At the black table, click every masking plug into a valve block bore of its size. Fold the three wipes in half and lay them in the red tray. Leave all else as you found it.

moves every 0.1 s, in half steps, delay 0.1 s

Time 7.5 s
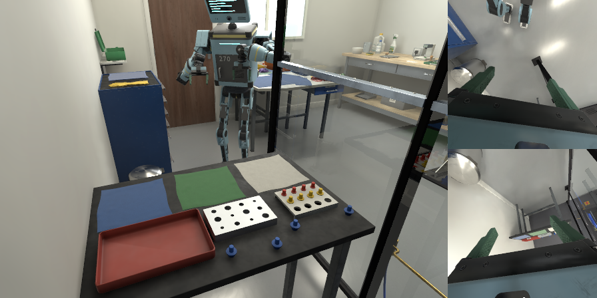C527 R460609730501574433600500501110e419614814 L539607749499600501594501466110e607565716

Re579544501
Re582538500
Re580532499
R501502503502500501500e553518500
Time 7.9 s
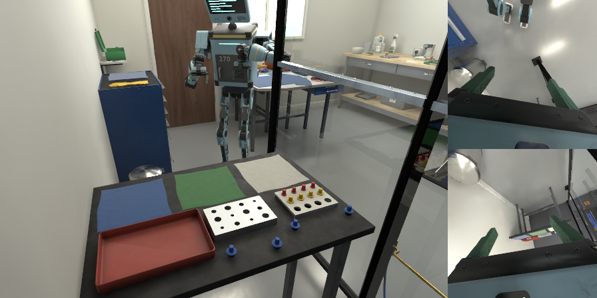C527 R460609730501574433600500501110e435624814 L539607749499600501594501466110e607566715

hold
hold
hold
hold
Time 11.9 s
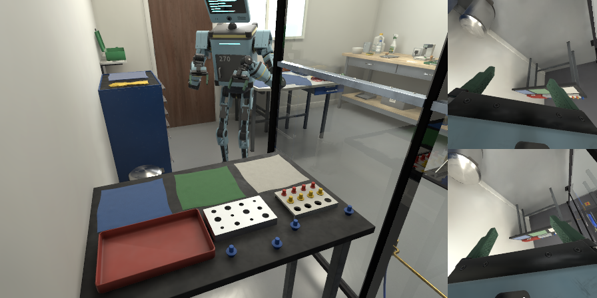C527 R460609730501574433600500501110e442626814 L525613704463576447582500443110e608614746

L500502500500500500500e441544554
L500502500e439538555
Le454524539
hold
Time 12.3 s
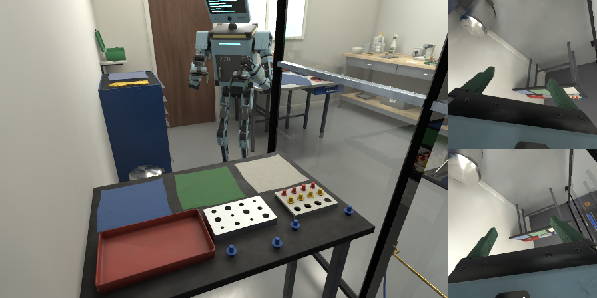C527 R460609730501574433600500501110e442626814 L525613704463576447582500443110e595624758

hold
hold
B502501497
B508502487
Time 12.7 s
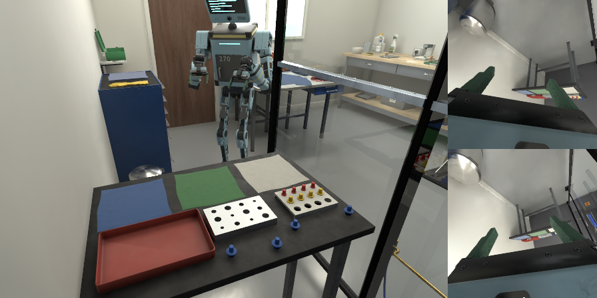C527 R460609730501574433600500501110e442626814 L525613704463576447582500443110e593625760

B516503472
R499502494 L498504496503500499500 B526505456
L498504496 B533507444
B539507435
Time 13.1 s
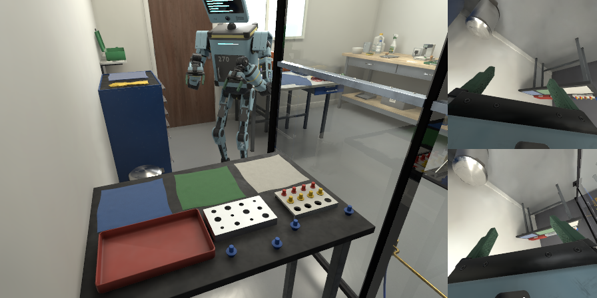C527 R450609729494574433600500491110e441626814 L512613697458577451576500435110e587625749

B541507431
B542507430
B540507432
B536507439
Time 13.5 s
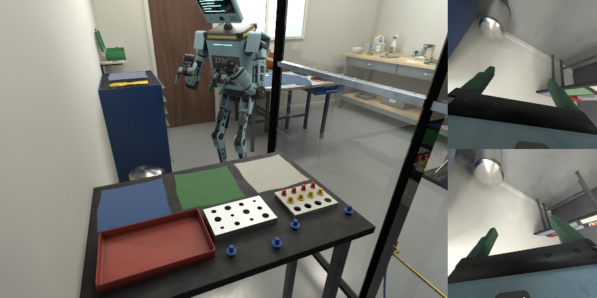C527 R429609729481574436596500471110e437626815 L483613685449577461561500421110e567625721

B529506450
B521504463
B512502478
B505501493
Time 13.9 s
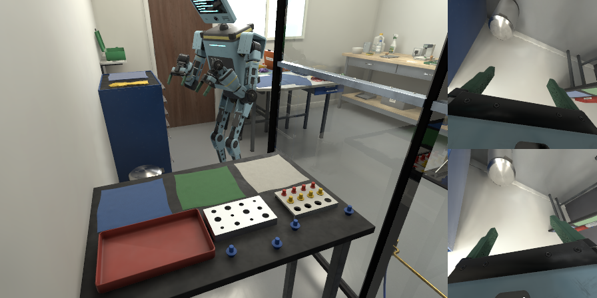C527 R415609732472575440591500458110e435626816 L463613681445577468550500413110e549625703

B504503501
B509506504
B517510505
B524514506
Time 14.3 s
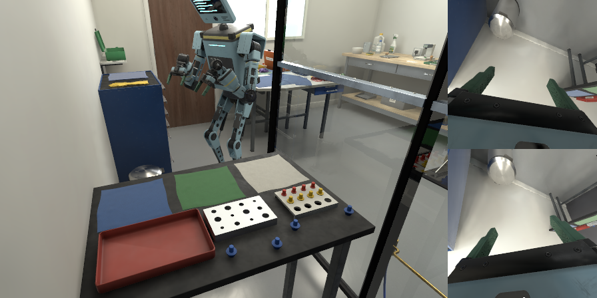C527 R415609729472574439591500458110e434626814 L462613678444577468550500413110e547625700

L496502495500500500500 B530518507
B535521508
L501500498 B539523509
B544526510
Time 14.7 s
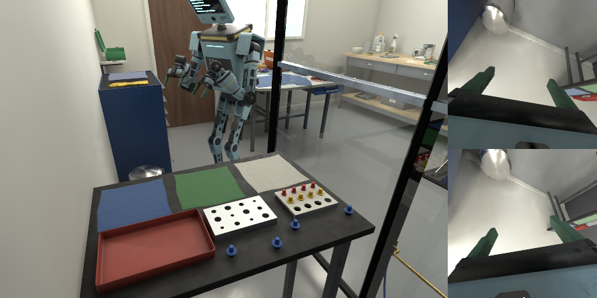C527 R412609711473574439592500460110e430626798 L461613662445577467552500415110e545625687

B549529511
B552531513
B555533514
B558535514
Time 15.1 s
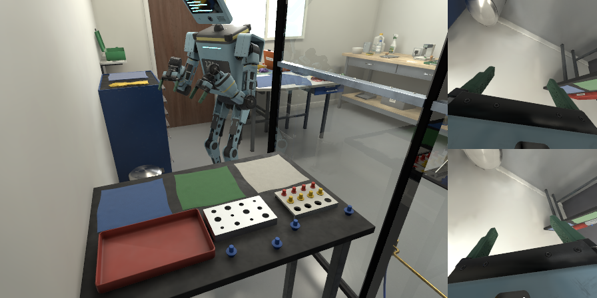C527 R408609683475574438593500464110e424626772 L459613635446577465555500416110e543625664

B560536514
B561536515
B562537515
B562538515
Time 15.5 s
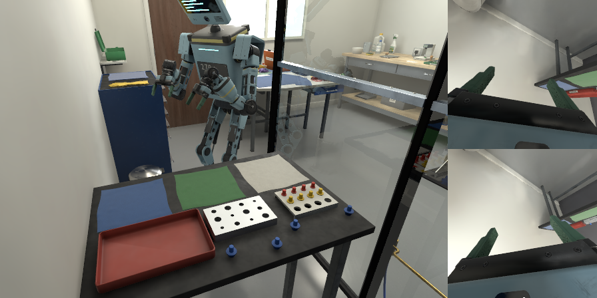C527 R406609649478574437595500468110e418626739 L458613603448577462558500419110e541625637

B562537515
B561536515
B559535514
B556534514
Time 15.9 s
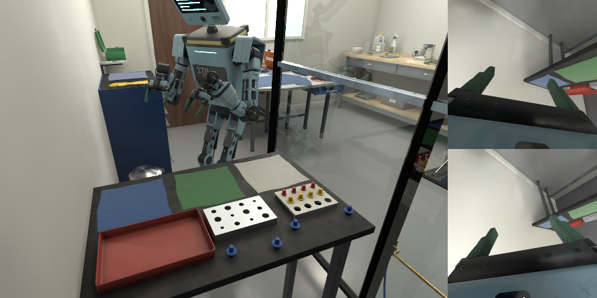C527 R404609614481574436596500472110e412626704 L459613571450577460562500422110e540625608

L502500501 B553532513
B550530512
B546528511
B542525510
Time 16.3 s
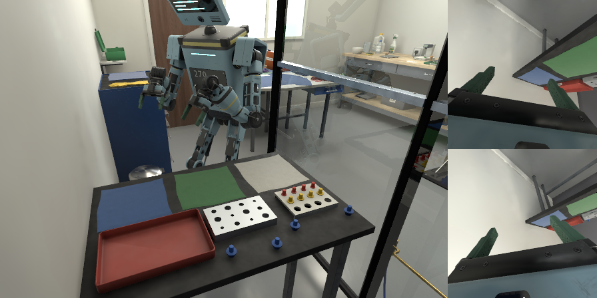C527 R405609587483575435597500475110e409626674 L461613546451577459565500424110e541625582

B537522509
B531518508
B526515506
B520512505
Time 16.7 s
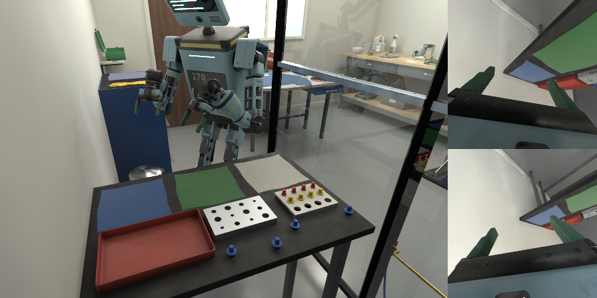C527 R406609564485575435598500478110e408626652 L463613524452577457567500426110e542625565

B514508503
B507504502
B504502502
B509501507
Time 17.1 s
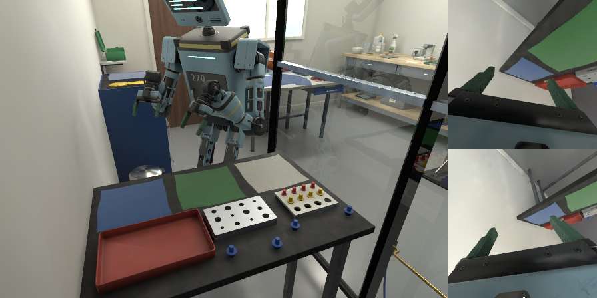C527 R406609557486575435598500479110e407626644 L464613518453577457568500426110e542625557

B520502514
B532504522
B543506529
B551508535
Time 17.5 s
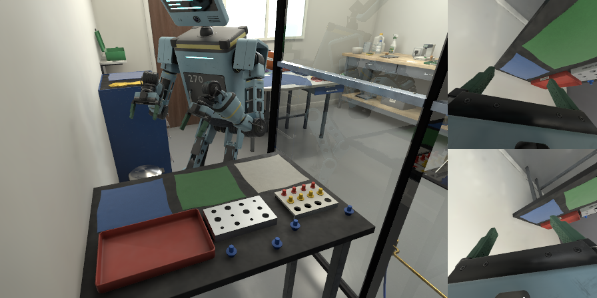C527 R406609545489574434599500484110e404626634 L466613509455576454571500430110e542625553

B557509540
B562509544
B565510546
B566510547
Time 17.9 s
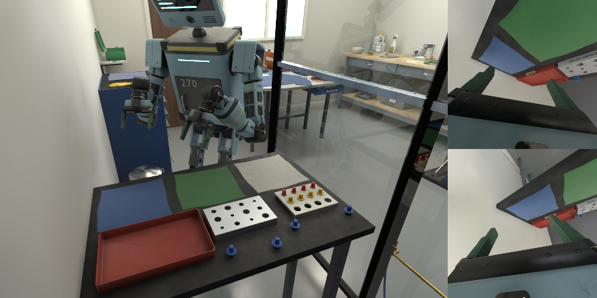C527 R408609511497574433600500496110e395626601 L471613482461577449579500439110e542625536

B565510546
B561509543
B556509540
B550507535
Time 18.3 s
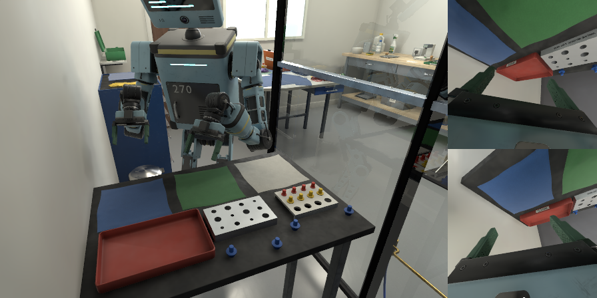C527 R414609474506575434600500510110e389626561 L481613454468577444587500450110e544625518

B541506529
B531504522
B520503515
B509501507
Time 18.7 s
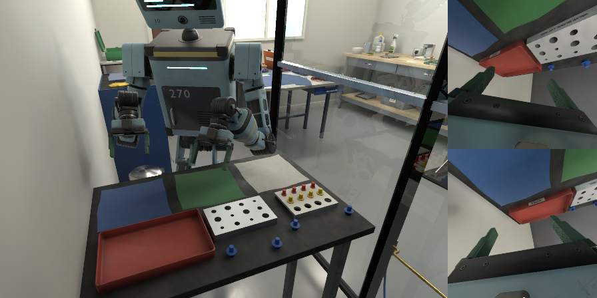C527 R421609453512575435598500518110e389626535 L489613438473577442591500457110e547625506

hold
hold
hold
hold
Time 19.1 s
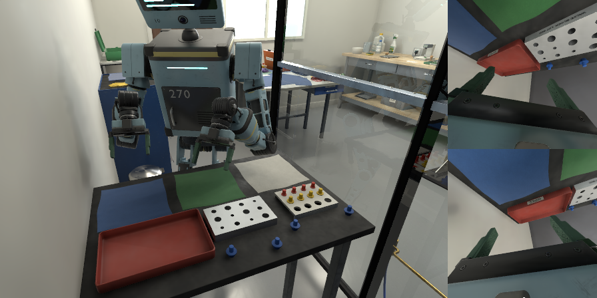C527 R421609452512574434598500518110e389626532 L490613438473577442591500458110e547625504

hold
hold
hold
L510504500506494499460
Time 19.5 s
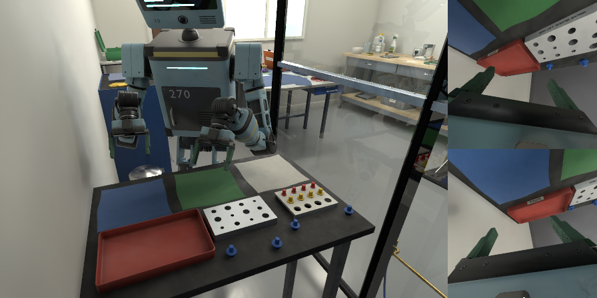C527 R421609452512574434598500518110e389626532 L490613438473577442591500458110e547625504

L521510495510488500460
L527514492514486500460
L531516494517484500500
L533518494517480500500
